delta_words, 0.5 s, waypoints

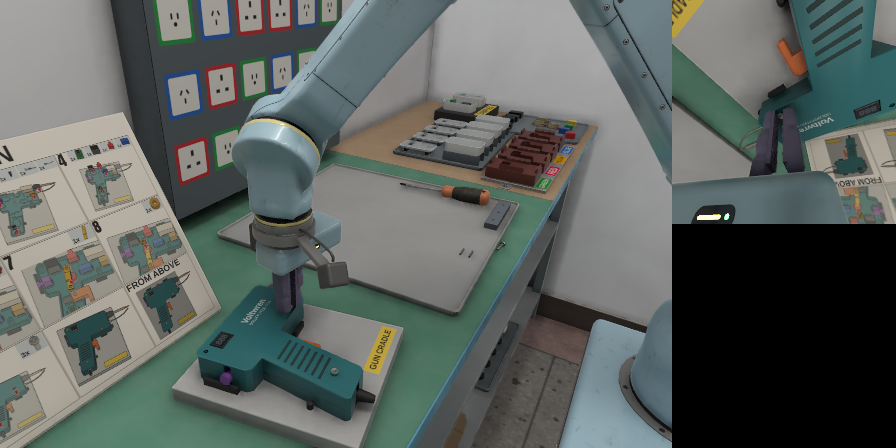R -54 349 472, 0 100 0, -64 0 -76, 7. Base. Camera 414, 1 46 89, 100 -1 0

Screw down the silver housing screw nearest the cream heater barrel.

R left 1 away 4 cw 67 close 6 B500500500
